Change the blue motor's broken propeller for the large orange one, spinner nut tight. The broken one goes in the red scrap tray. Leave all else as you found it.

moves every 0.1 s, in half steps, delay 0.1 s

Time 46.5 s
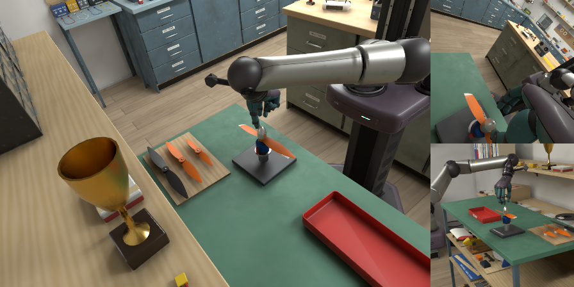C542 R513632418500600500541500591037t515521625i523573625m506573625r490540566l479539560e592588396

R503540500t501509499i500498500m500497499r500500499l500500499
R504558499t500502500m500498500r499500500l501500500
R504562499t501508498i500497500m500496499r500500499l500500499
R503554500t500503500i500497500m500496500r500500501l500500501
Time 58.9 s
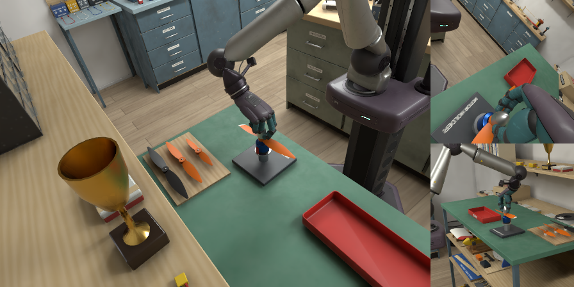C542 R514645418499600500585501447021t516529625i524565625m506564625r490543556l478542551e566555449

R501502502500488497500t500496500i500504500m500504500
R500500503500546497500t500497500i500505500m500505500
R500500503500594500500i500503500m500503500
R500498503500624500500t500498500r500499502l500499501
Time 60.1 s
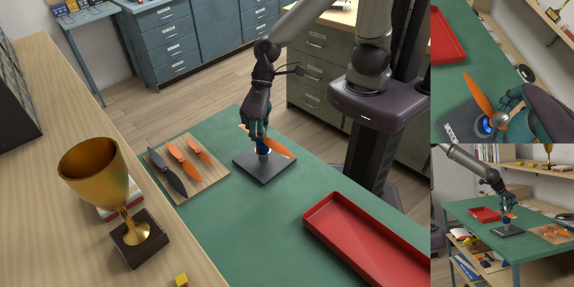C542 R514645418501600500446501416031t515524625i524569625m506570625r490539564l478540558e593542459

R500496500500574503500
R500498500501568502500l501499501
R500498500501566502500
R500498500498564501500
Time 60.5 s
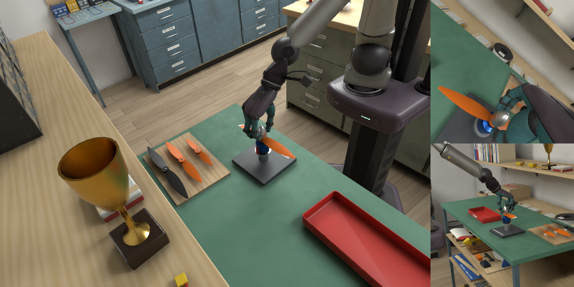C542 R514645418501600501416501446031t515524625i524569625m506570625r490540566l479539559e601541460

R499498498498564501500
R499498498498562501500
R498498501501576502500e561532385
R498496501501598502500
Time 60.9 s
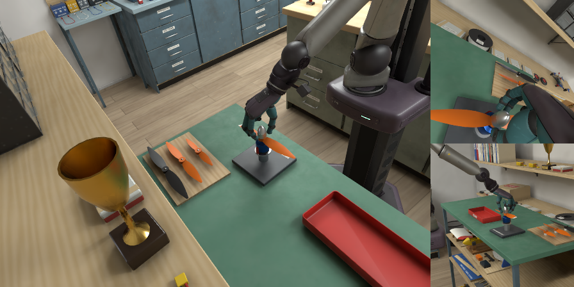C542 R514645418501600500402501479031t515524625i524569625m506570625r490540566l479539560e607542452

R500494500501622502500
R500494500500636503500
R502496499500644503500
R502498499501646502500
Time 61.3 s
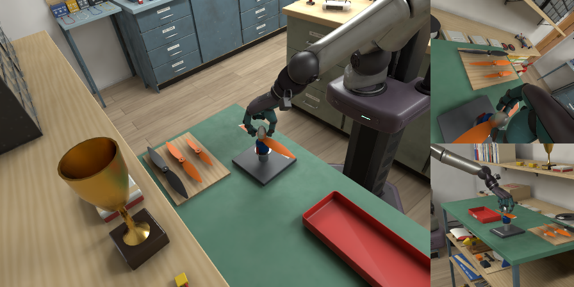C542 R514645418500600499415500552031t515524625i524569625m506570625r490540566l479539560e620560417

R502502499500646500500
R503504500500646497500
R501504502500636497500t500506500i500496500m500495500
R502504503499616496500
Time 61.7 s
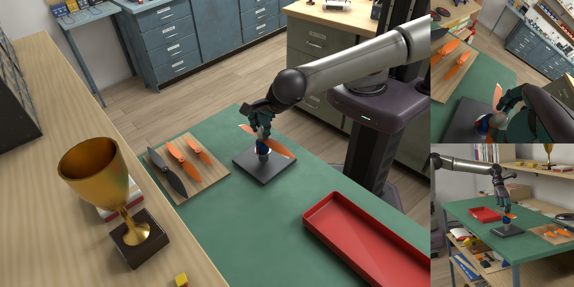C542 R514644418498600500479500598029t515525625i524569625m506569625r490540566l479539560e610579399

R502504503499584496500t500506500i500496500
R502504503498550497500t500500499i500496500m500495500
Ri500496500m501500500
Ri500498500
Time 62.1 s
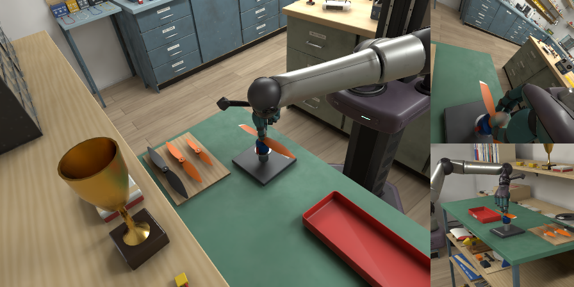C542 R514645418499600501516500599023t515527624i524564625m506565626r490540566l479539560e601584397

Rt501509499i499499500m500498499
R500502503499500498500t501515497i499496499m499494498r500500497l500500498
Rl501500497
Rt501513497i499494498m500494498r500500497
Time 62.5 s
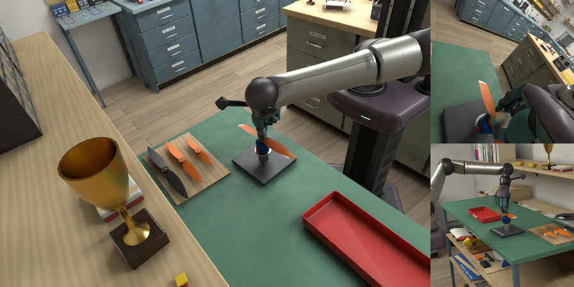C542 R514645417500600500517500599021t515529624i524564626m506564625r490540564l479539558e600584397

R501500504500490500500t502516495i499493497m500493497r500500497l501501497
R501500504500468500500t502518495m500492497r500500497
R502500503500436500500r500500497l500500498
R501500504500402500500r500500497l500500498
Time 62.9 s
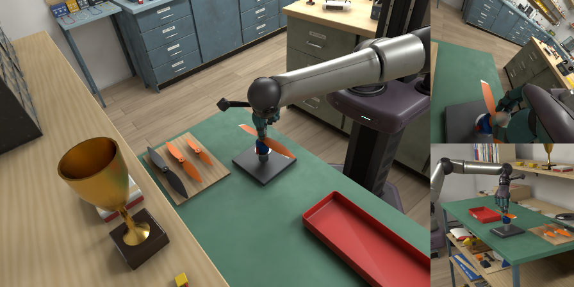C542 R514645418500600500502500600020t515529624i524564625m506564625r490540560l479540555e604582398

R501500504500376500500l500500498e598430548
R500498503500362500500
R500498503501356502500r500501498l500501498
R500500503501356502500
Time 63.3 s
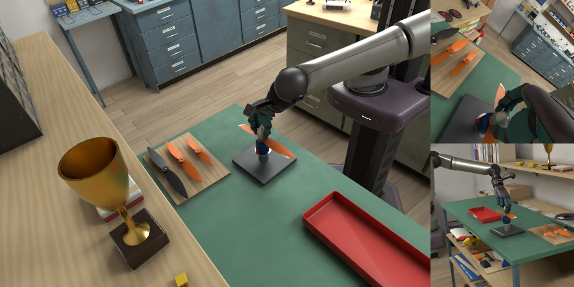C542 R514645418501600499443501582020t515529624i524563625m506564625r490540558l479540553e615572404

R500500503500356503500
R500502503500358503500t501518495r499501499l500501499
R500502503500368503500
R501500502498392504500e426424676
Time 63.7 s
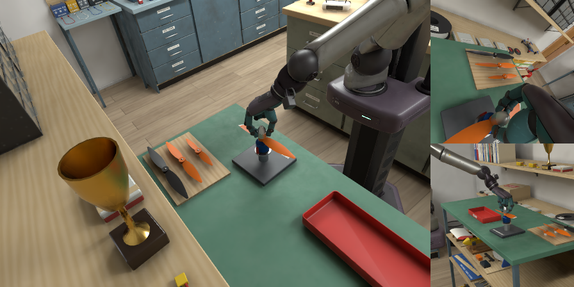C542 R514645418502600500400502507020t516529625i524563624m506563624r490541556l478541551e614547436

R501500502498414504500t499518495m500494498r500502499e436456637
R500498500497428502500
R500498500498434501500e454486575
R500498503500434500500
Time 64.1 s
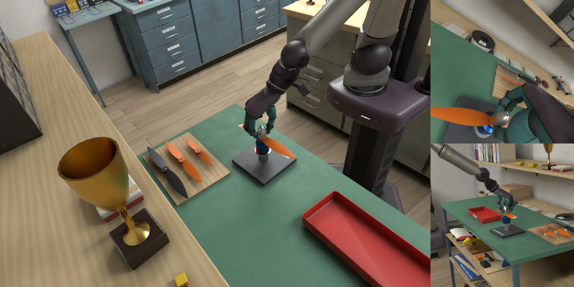C542 R514645418501600500408501462019t514529624i524564624m506563624r490543556l478541551e605541456

R501498502498434501500
R500498500497432500500
R500498500497432500500
R500498500497418500500
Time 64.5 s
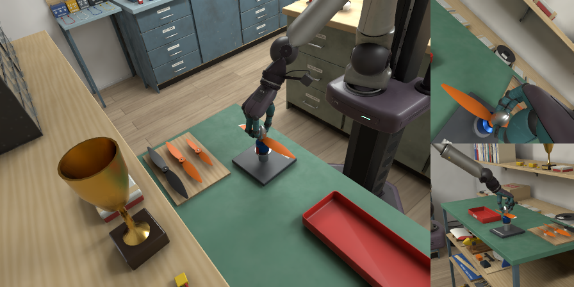C542 R514645418500600501428501431019t514530624i524564625m506563625r490543556l478541551e599541461

R500498500497398500500
R500498500497376500500
R500498500497362500500
R500498500497356500500
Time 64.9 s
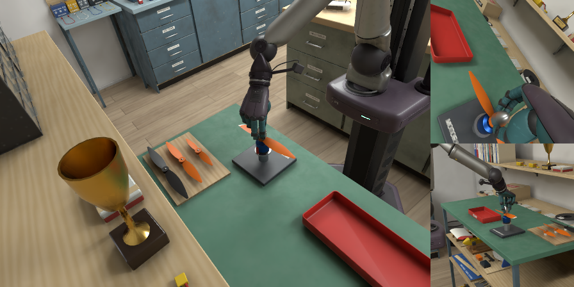C542 R514645418499600501483501402019t514529624i524564625m506563625r490543556l478541551e587543459

R500498500499354498500
R501498502499354498500
R501498502499354498500e407556461
R501498502500366497500t501510497i499496499m500497499
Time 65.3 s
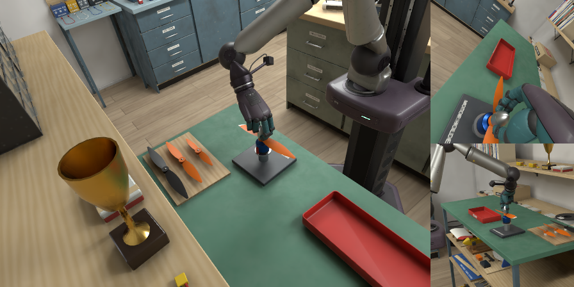C542 R514645418499600500560500420019t514529625i524564625m506563625r490543556l478541551e570551454

R501498502502386499500t500501500i500499500m500499500
R501498502502428499500t500498500i500502500m500502500
R502500503502484499500t500496500i500504500m500504500
R501500504500542500500t500496500i500505500m500505500
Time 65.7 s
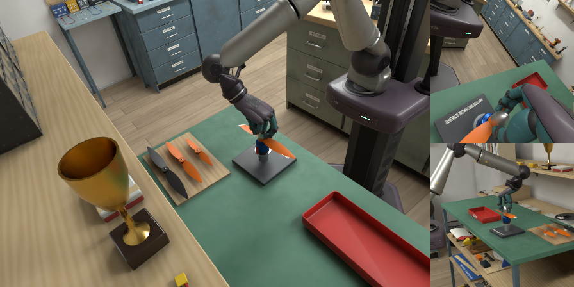C542 R514645417500600500590500457024t514527625i524566625m506565625r490543556l478541551e563556450

R501500504500590500500i500502500
R500498503500622500500t500498500r500499504l500500502e562458528
R501498502500638500500i499500500m500502500l500499503
R500498500500644500500r500498507l501498506
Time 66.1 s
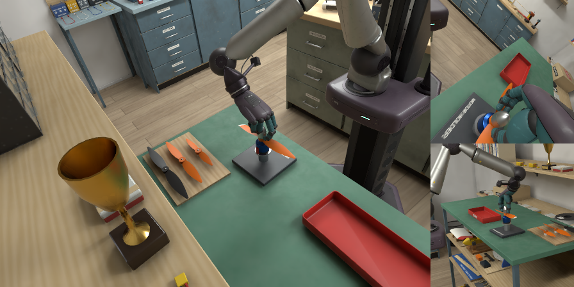C542 R514645418500600501552500415030t514524625i524569625m506569625r490542559l478541553e572550454

R501498502498646501500t501500500i500501501l500499503
R501498502498646501500r500501503
R501498504498648501500r500500502l500500502
R501498504498636501500r500500502
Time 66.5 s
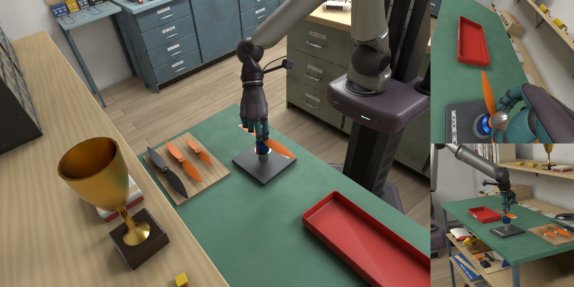C542 R514645418501600501473501404031t515524625i524570626m506570625r490542563l478540556e588543459

R501496504498612501500r500499503
R501496502500590503500r500499501l500500502
R501496502500574503500r500499501
R500498500500568503500l501500501
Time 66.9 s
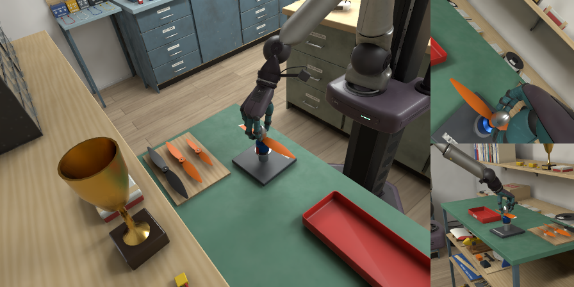C542 R514645418501600500425501434031t515524625i524570626m506570625r490540566l478540559e599541462

R500498500500564503500
R499498498500562503500
R500498500498562501500
R500498500498562501500
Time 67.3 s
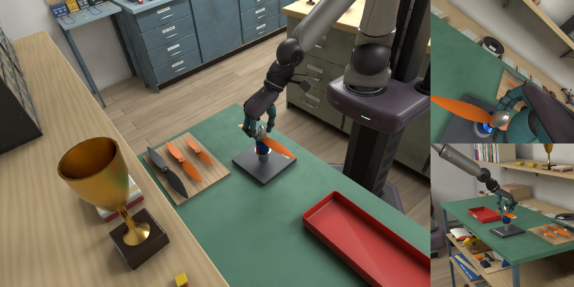C542 R514645418501600500407501464031t515524625i524570626m506570625r490540566l479540559e604541457

R500498500500568500500
R500498500501586502500
R500496500501606502500e571564340
R500492500501624502500
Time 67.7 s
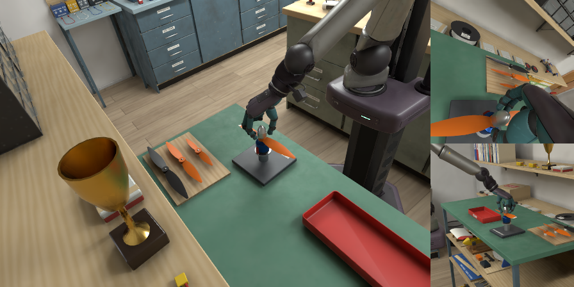C542 R514646418501600500400501500031t515524625i524570626m506570625r490540566l479540559e610544445

R500494500500636503500
R500496500501644502500
R500500500500646500500
R501502502500646500500
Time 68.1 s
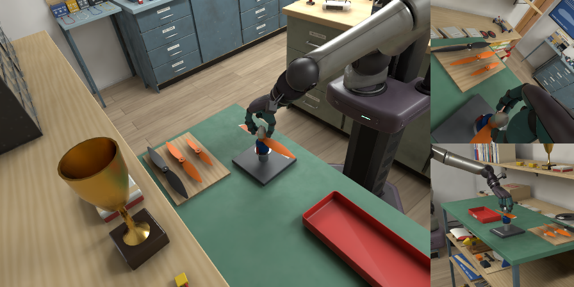C542 R514644418499600500435500576031t515524625i524570626m506570625r490540566l479540559e617564412

R501504502499644498500t500506500i500494500m500496501
R503506500500626497500
R501506502499602496500t500506500i500493500m500495500
R502504503499566496500t500500499i500493500m500494500
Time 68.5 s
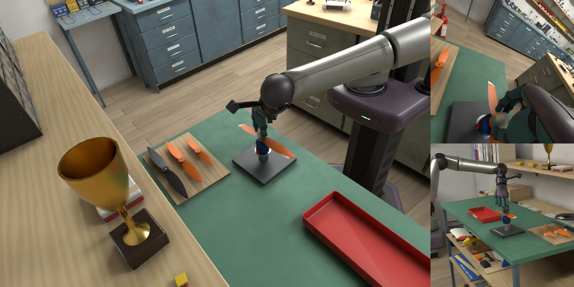C542 R514644417498600501502499600022t515528625i524564626m506566626r490540566l479540559e604578400

Rt500503499i499497499m500498499
Rt501510497i499496498m500496498r500501499l500500499
Rt502517496i498495498m500494497r500500497l500500497
Rt502519495i498492498m500492497
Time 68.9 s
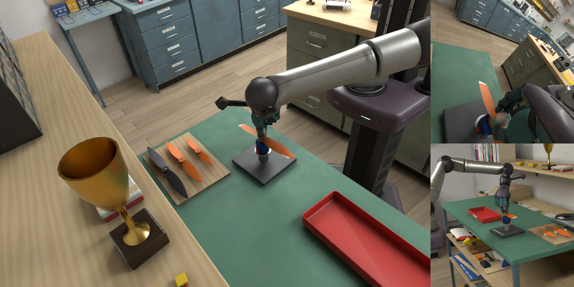C542 R514645418499600500516500599020t515529624i524562625m506565625r490540565l479540559e600580399

Ri498492497r500500497
R502500503499490498500t501517495i499491497m499491497r500500497l501501498
R502500503499468498500r500500497l501501498
R502500503499436498500r500500497l500501498
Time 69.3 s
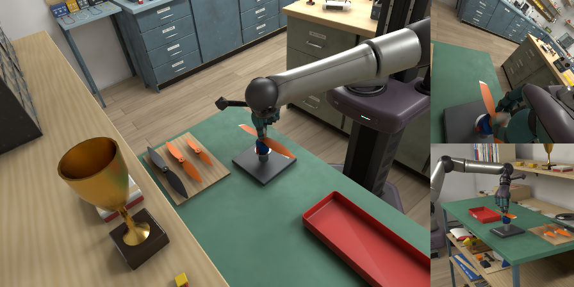C542 R514645418500600500511500599019t516530624i524562625m506564625r490540561l479540555e601579399

R502500503499402498500
R502500503500376500500r500501497l500500498
R502500503500360500500
R501500504501354502500t499517495l500501498
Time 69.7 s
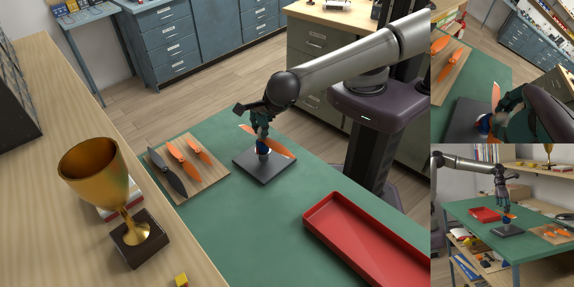C542 R514645418500600499462501592019t516530624i524562625m505564625r490540558l479541553e610572404

R501500504501352502500r499501498l500501498
R501500504501356502500
R502502503500364500500
R502502503498374501500t498518494m501493497r500502499
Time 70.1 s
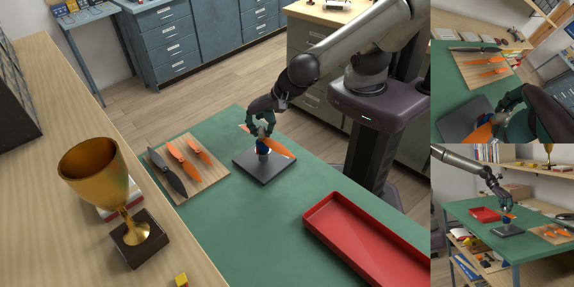C542 R514645417501600500407501536019t516529625i524562625m505563625r490541556l478542551e618554424

R502502503498394501500
R501500504498412504500e444460627
R501500504500428503500
R501500504500434503500e462488569
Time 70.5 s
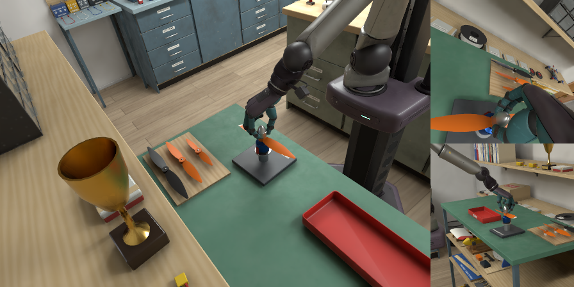C542 R514645417501600500403501474019t515529624i524561625m507564625r490543556l478542551e606541453

R501500504498436501500
R499500506498436501500
R499500506498434501500
R498500504498432501500
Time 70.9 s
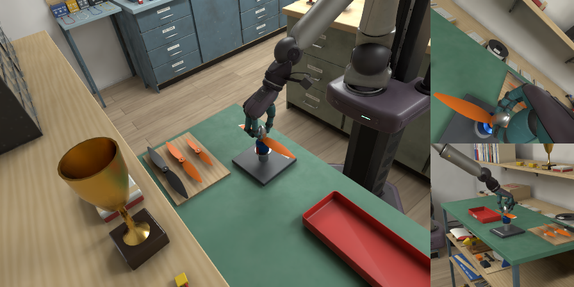C542 R514645418501600500416501446019t515530624i525562625m507564625r490543556l478542551e602540460

R498500504498428501500
R498500504498410501500
R497500502498390501500
R497500502497370502500
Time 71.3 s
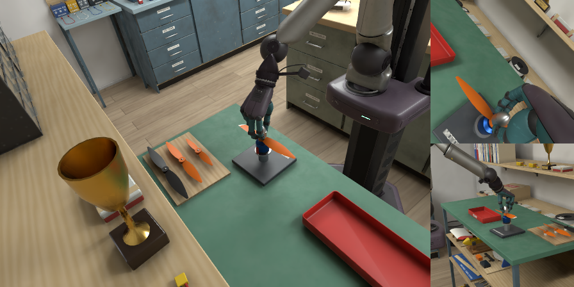C542 R514645418501600501446502416019t515530624i525562625m507565625r490543556l478542551e596541462

R497500502496360501500
R497500502497354500500
R497500502497354500500
R498500501499352498500e396554464
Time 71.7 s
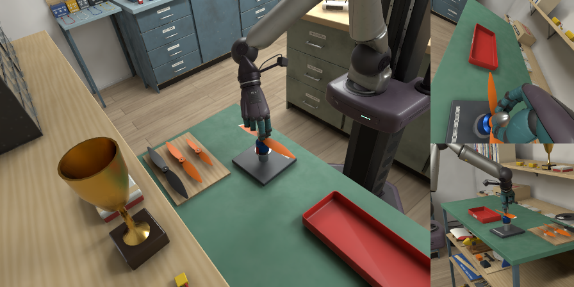C542 R514645418499600501521501402019t515530624i525562625m507564625r490543556l478542551e580545459

R498500501499354498500t499515496i498494498m499493498
R498500501499372498500t500506498i499497499m500497499
R498500501499396498500t500499500i500501500m500501500
R498500501499450498500t500497500i500502500m501503500
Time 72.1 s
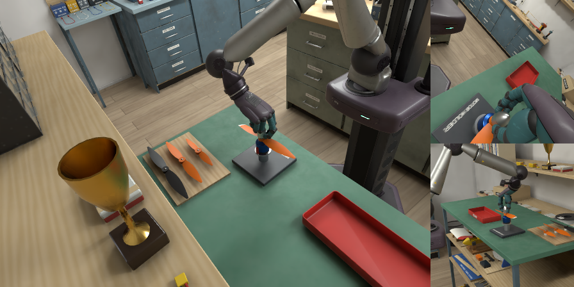C542 R514645418499600500586501450020t516529624i524563625m507565625r490543556l478542551e564555452

R500500500499504498500t499495500i500504500m500505500
R501498502500562500500t499495500i500507500m500505500r500498504l500499503e525482513
R501498502500604500500t499497500m499502500
R501498502500630500500i499503500r500498507l501498506
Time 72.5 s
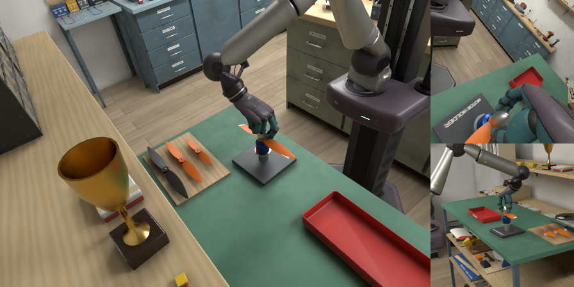C542 R514645418500600500581500441031t515524624i524569625m507570625r490542558l478541552e564555453

R501498502498642501500
R500498503498646501500t500501500r500500504l500500503
R501498502498646501500r500500502l500500502
R501498504498646501500r500500502l500500502
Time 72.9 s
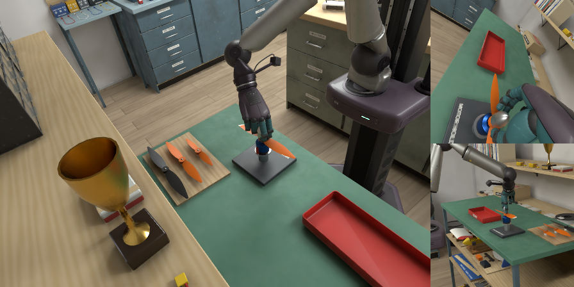C542 R514645417500600501516501401032t515524624i523570625m506570625r490541564l478540557e577547458

R502498503498644501500r500500502
R502496503498626501500
R502496503500600503500
R501496502500578503500
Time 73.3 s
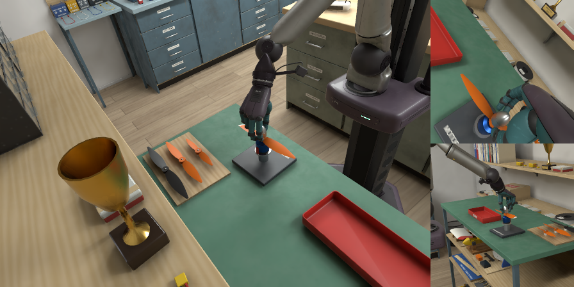C542 R514645418501600500437501422031t515524624i523570625m506569625r490541566l478540559e596541463

R500498503500568503500
R500498500500564503500
R500498500500562503500e534500469
R500498497498562501500
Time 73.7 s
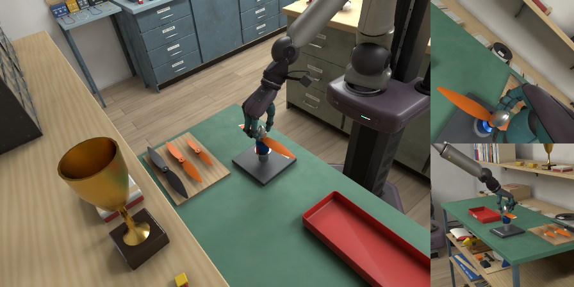C542 R514645418501600500413501450031t515524624i523570625m506569625r490541566l478540559e602540462

R500498500498562501500
R500498500498562501500e538510438
R498498501501570502500
R498498501501588502500
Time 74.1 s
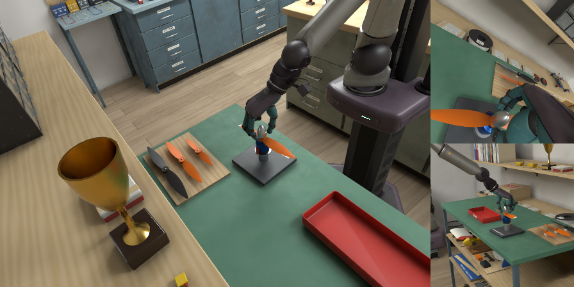C542 R514645418501600499402501478031t515524624i523570625m506569625r490541566l478540559e606541455

R498496501501606502500
R500494500501624502500
R500494500501636502500
R502496499501642502500
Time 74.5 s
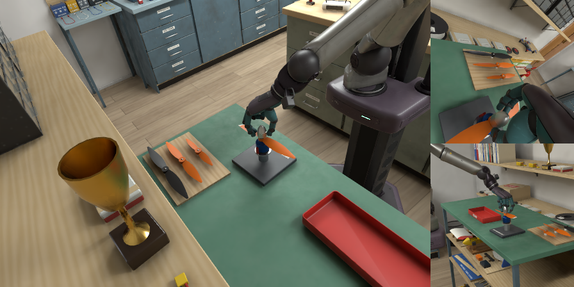C542 R514644418500600500411500546031t515524624i523570625m506569625r490541566l478540559e617553426

R502500499500646500500
R503504500499646498500
R503506500499642498500t500505500i500495500m500495500
R503506500499624498500
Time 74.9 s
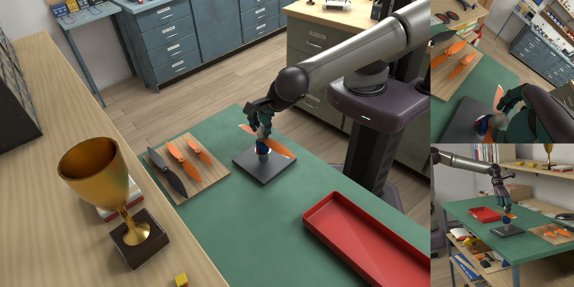C542 R514644418499600500472500596029t515525624i523569625m506568625r490541566l478540559e610571405

R503504500499598496500i500495500m500495500
R502504503499562496500i500495500m500499500
Rt500499500i500495500
Rt501506499i500497499m500497499
